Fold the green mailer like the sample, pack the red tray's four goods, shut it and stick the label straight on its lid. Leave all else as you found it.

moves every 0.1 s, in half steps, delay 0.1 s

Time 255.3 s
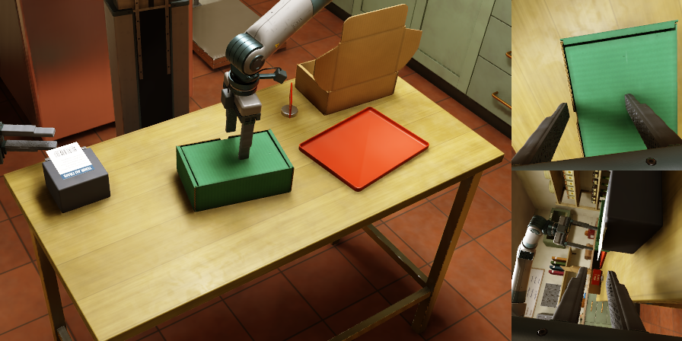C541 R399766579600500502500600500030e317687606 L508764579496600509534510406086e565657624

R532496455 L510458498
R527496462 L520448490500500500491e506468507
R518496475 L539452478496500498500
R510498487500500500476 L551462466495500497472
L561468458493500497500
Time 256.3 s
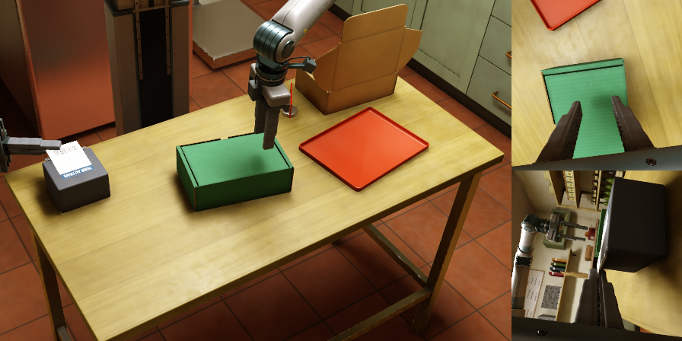C541 R404764571600500502500600500000e318687604 L526750566499600503534504406031e572650629

R498428510 L543482474495500497481
R498418510
R497412507 L505496498
R497416507 L502498501498500499500
R497442507
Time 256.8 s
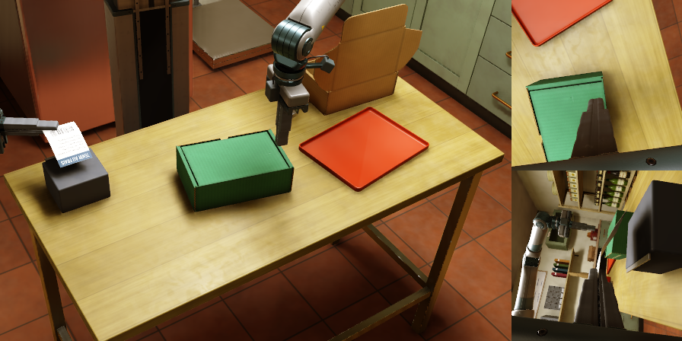C541 R403748572600500502500600500000e310676613 L533748561500600501534501406000e573649630

R500468504
hold
hold
R501498503
hold
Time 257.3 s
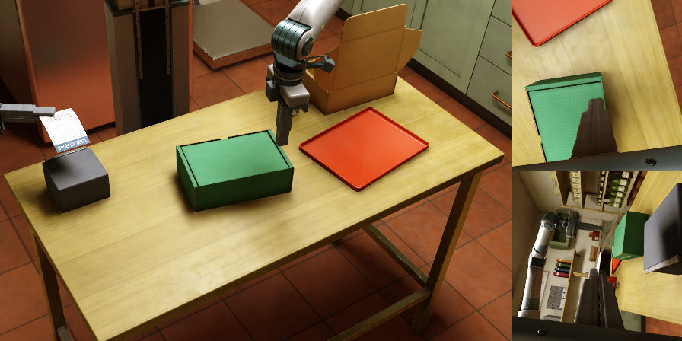C541 R403742572600500502500600500000e308674615 L533748561500600500534500406000e573649630

hold
R500498504
R500498504
R500498504
hold
hold
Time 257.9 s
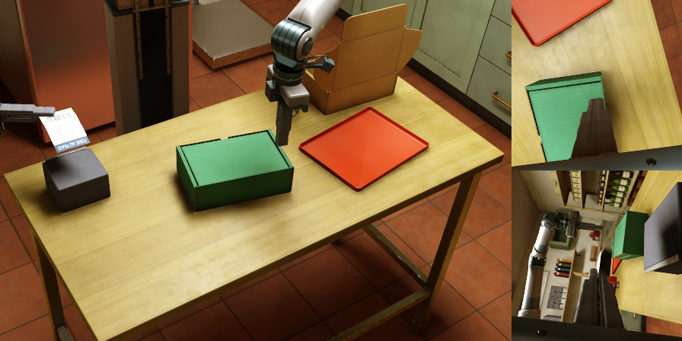C541 R403742573600500502500600500000e308674616 L533748561500600500534500406000e573649630

R544500505500502500500
R587500507500506500500 L500498504
R622500508500508500500
R626502508499508502500e533520453
R626504510499508502500
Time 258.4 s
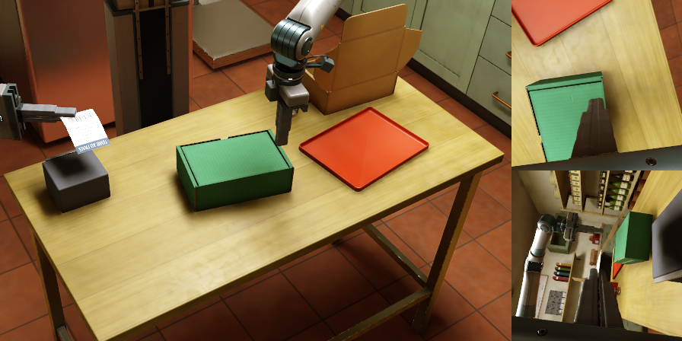C541 R420743574600500498500600500000e312677610 L533748561500600500534500406000e573649630

R624502509499508502500
R624502509500510500500
R624502509500510500500
R626502510500508500500
R626502510499508502500e561552449
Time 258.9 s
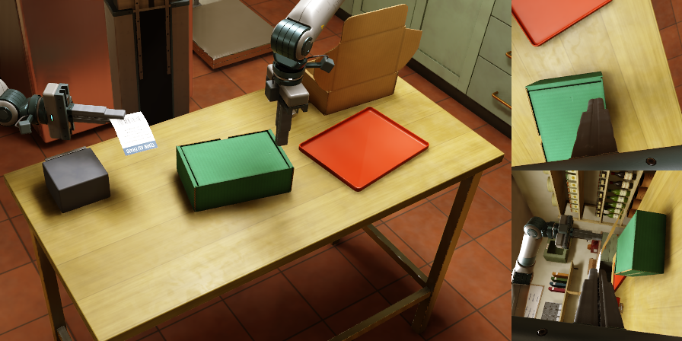C541 R448744575600500492500600500000e321686600 L533748561500600500534500406000e573649630

R626502510499508502500e567556450
R624502509501510503500
R624502509502510501500
R622504508500508500500
R617510508500508500500e581578472
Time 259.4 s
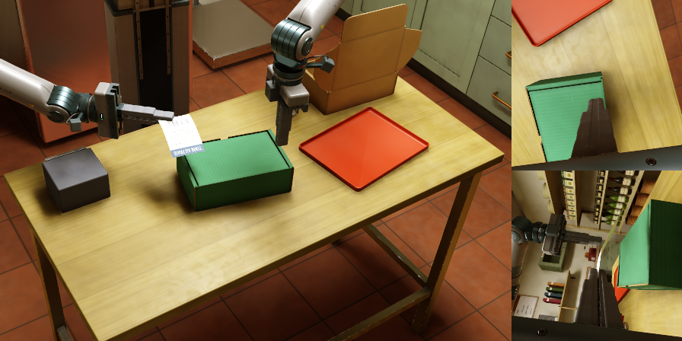C541 R476745576599500486500600500000e336701591 L533748561500600500534500406000e573649630

R609518506
R598526508500506500500
R588532505
R575538504
R564540505
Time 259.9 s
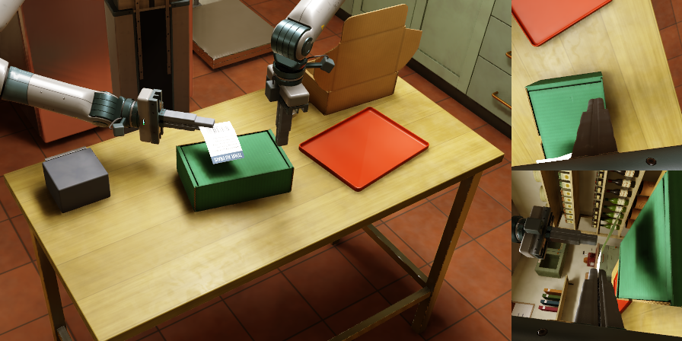C541 R497751577598500482500600500000e353716587 L533748561500600500534500406000e573649630

R542528504e546526491
hold
hold
R501498503
hold
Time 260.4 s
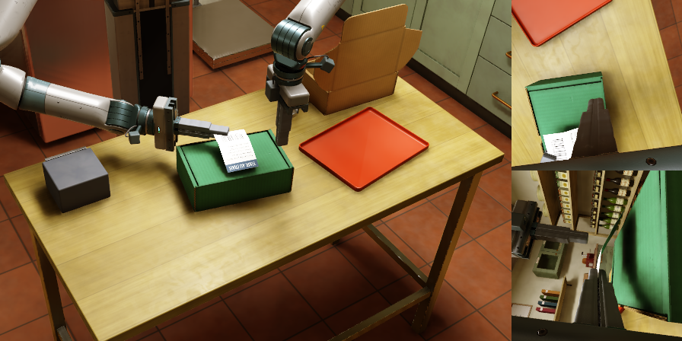C541 R503754577598500482500600500000e359719586 L533748561500600500534500406000e573649630

R501500503 L495500502
R500506504 L466512497498500499500
R500512504 L431526492496500498500
R499516506500502500500 L407534488e440522459
R499516506502502501500 L401538485495500497500e431522455
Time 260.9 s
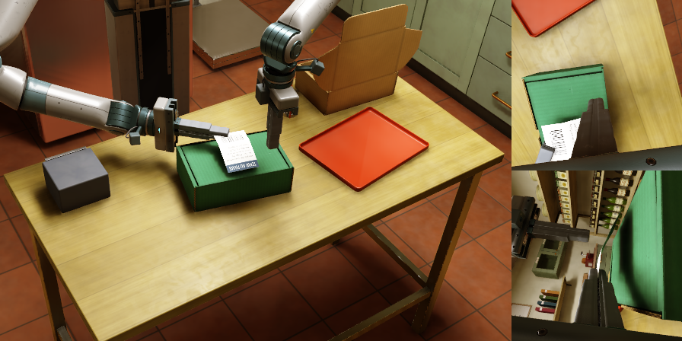C541 R503756577598500482500600500000e359720586 L523752560501600499534499406000e567651626

R498518508511502505500 L415546489e437532460
R498514508518500508500 L434554494496500500500e451540468
R500510509516500508500 L464554497e471540482
L487546500e482536487
R503500503504500502500 L497534501
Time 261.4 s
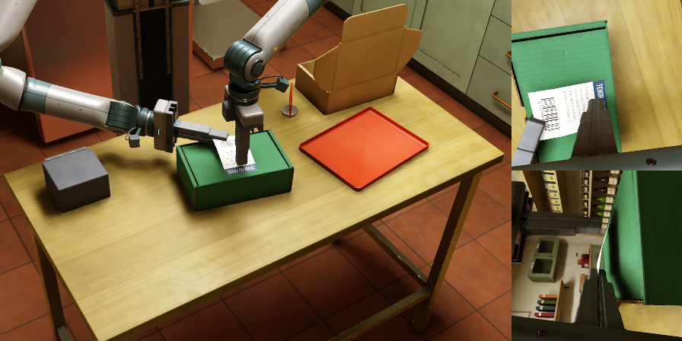C541 R502759578598505481497599510000e359720587 L510763558501600497534496406000e557657620

R501498503502500501510 L501524503
R499496502500500500508 L500514504
R498494504
R493496519 L501508503
R488496536
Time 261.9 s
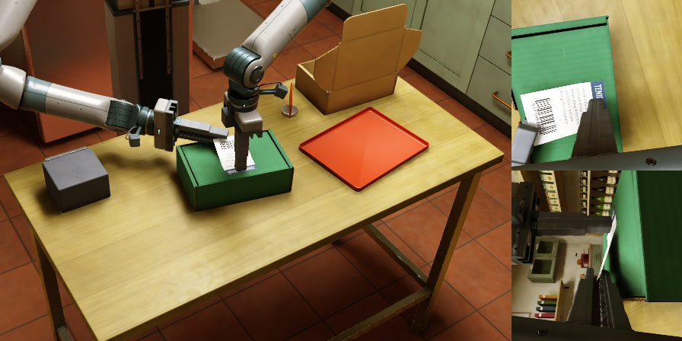C541 R502759579598505481497599510010e359720587 L510765558501600496534496406000e557659620

R483496552
R478492556500500500505 L501506503
R464480554496500498500 L501494503
R451468550493500497516 L498480508
R438456544491500496500 L490474531
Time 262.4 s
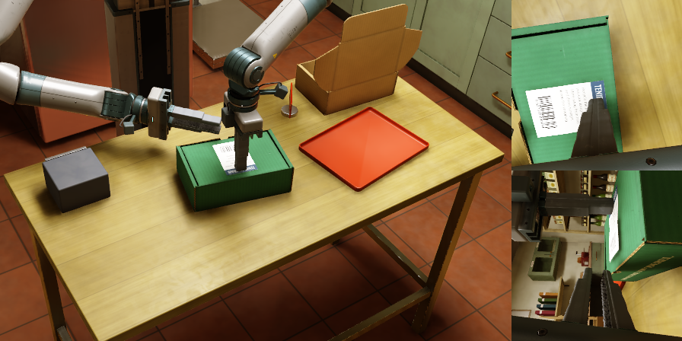C541 R495757590598505481497600508023e352720591 L510765558501600497534496406000e557659620

R432448541489498495508 L481478555
R430446542489498495500 L481496560e512482508
R434448538488500497500 L487512542
R455464526493500497500e461470513 L494522522
L498526510
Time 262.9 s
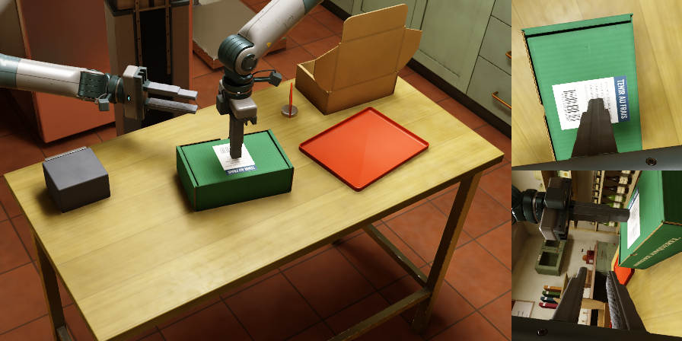C541 R480746598598501481499600501031e338713596 L507764567501600496534496406000e560655621

L501520503
L504506502
L503494503
L501480507
L492476532
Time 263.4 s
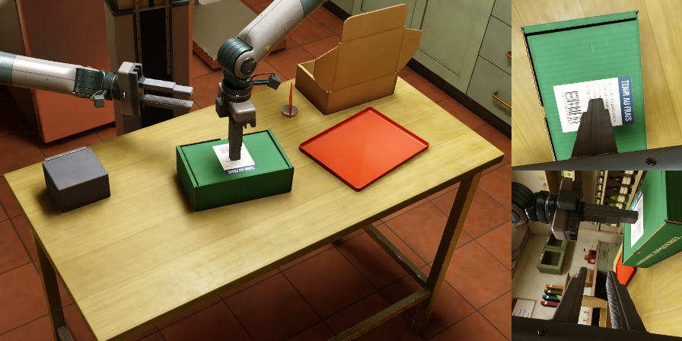C541 R480746598598500481500600501031e337712596 L507765567501600497534496406000e560656621

L482478553e509470509
L482498558
L487512542
L494524522
L498526510
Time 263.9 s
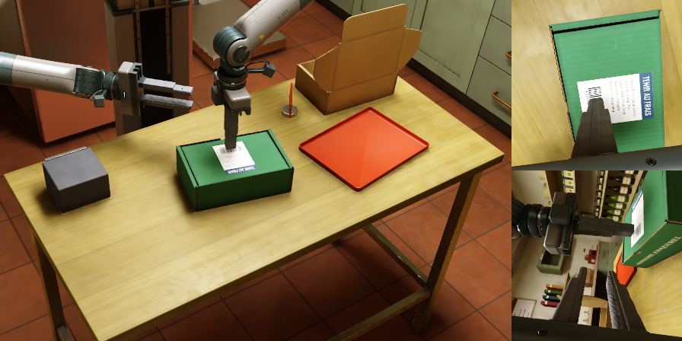C541 R480746598598500481500600501031e337712596 L504765576501600496534496406000e561653622

L500518504
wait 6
R502498501
hold
hold
R495494502500500500512 L502478505
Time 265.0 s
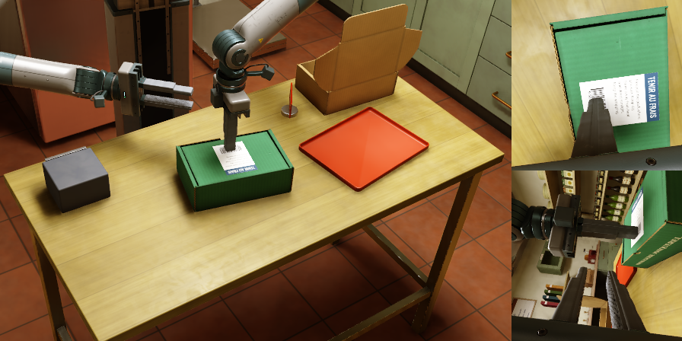C541 R480746598598500481500600501031e337712596 L504766576501600496534496406000e561654622

R487490505500500500525 L505448509500500500522
R480484506 L519422520500500500500e527446523
R480482510499500502512 L538414537502500501535e544436538
R481482509 L556420555504500502500
R481484507498500499513 L569428561505500503530
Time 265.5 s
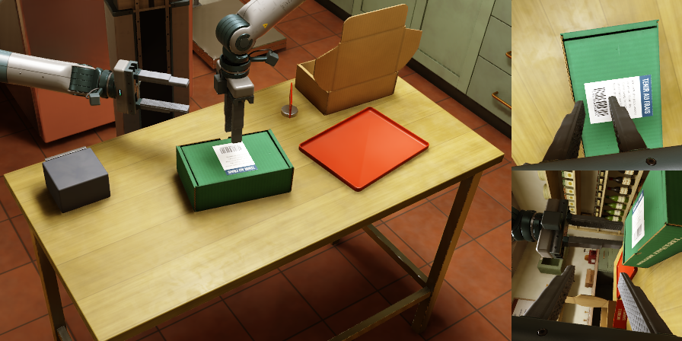C541 R476743599598500481500600501068e333709598 L508753580501600497534496406051e568643628

R482486505 L574436563
R482486505 L573440562505500503500e566462566
R487490505500500500500 L550458545
R493494506
R498498504 L507494510503500499500
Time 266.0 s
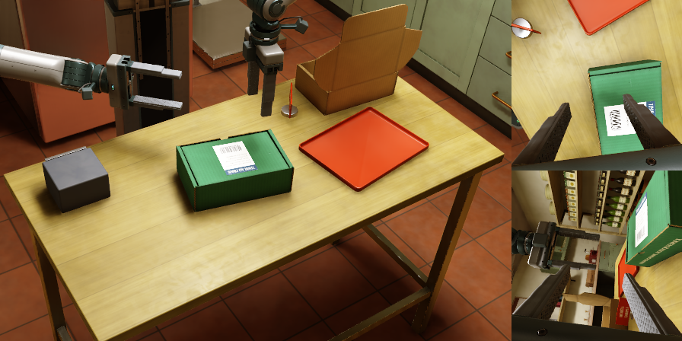C541 R473741599598500481500600500081e330706599 L521741592499600499534499406080e581635641

hold
hold
hold
hold
hold
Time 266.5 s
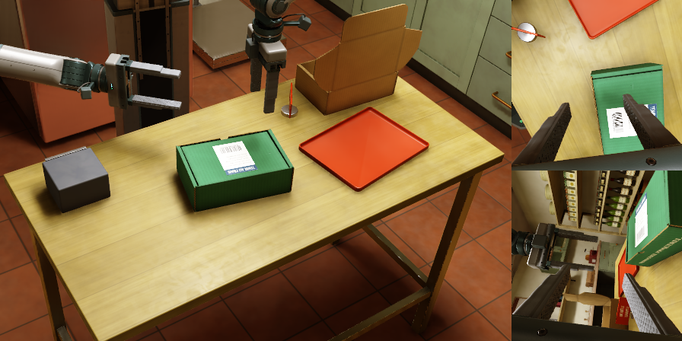C541 R473741599598500481500600500081e330706599 L522741592500600500534500406080e581635641

R500498504
hold
hold
hold
hold
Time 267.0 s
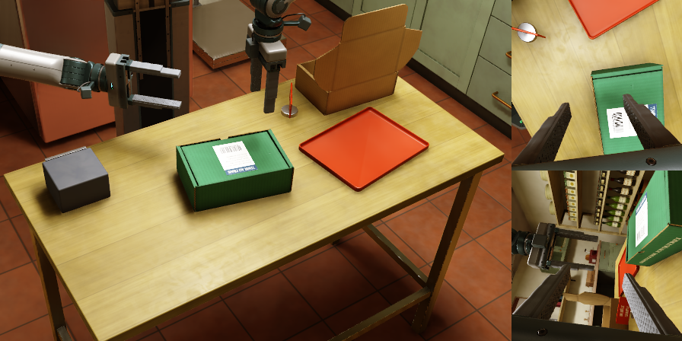C541 R472741599598500481500600500081e330706599 L522741592500600500534500406080e581635640

hold
hold
hold
hold
hold
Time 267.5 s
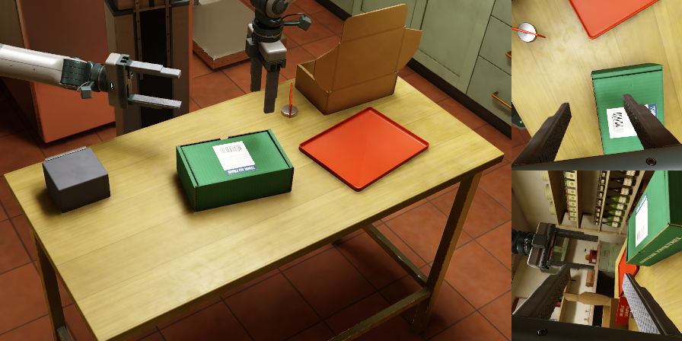C541 R472741600598500481500600500081e330706599 L522741592500600500534500406080e581635640

done
